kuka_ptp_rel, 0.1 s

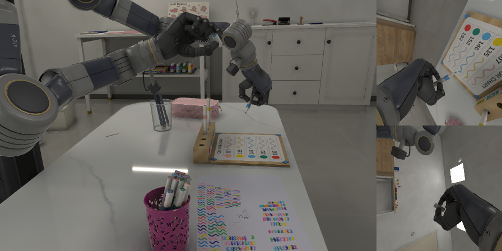R joints 42 47 -111 113 -70 -68 42, 508 -47 351, 95 -30 -3, 25 72 64, 1, tips 18 35 107, 19 56 108, 6 46 62, -10 43 56, -22 42 51. L joints 31 65 -81 68 34 -84 19, 585 255 129, -27 49 -83, -93 8 35, 1, tips 17 -34 106, 19 -55 108, 7 -45 63, -10 -43 56, -22 -42 50. Torso joints 378. Base. Camera 550 -766 404, -16 93 -33, 99 15 -3

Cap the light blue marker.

R: PTP_REL {A1 0.07, A2 -0.07, A3 -0.23, A4 -0.19, A5 -0.25, A6 -0.05, A7 0.26}
R: GRIP(0.6)
L: PTP_REL {A1 1.87, A2 -0.67, A3 2.55, A4 1.84, A5 3.67, A6 0.71, A7 -0.98}
L: GRIP(0.0)
SET_torso({t1 1.5})
